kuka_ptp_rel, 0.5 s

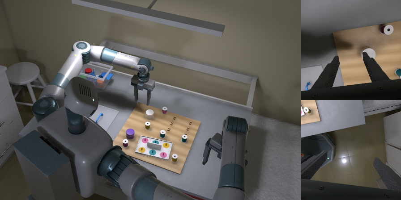R joints 25 113 1 120 -58 101 -151, 334 -503 362, 0 0 -100, 0 -100 0, 128. L joints 95 32 -100 96 -86 83 81, 631 153 105, -1 0 -100, 30 -95 0, 64. Torso joints 680. Base. Camera -430 -724 1431, 57 44 -69, 64 -77 4

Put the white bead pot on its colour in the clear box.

R: PTP_REL {A1 -0.08, A2 0.10, A3 0.14, A4 0.09, A5 0.10, A6 -0.05, A7 0.10}
L: PTP_REL {A1 -0.51, A2 -4.46, A3 0.25, A4 -2.15, A5 -0.18, A6 -0.19, A7 3.43}
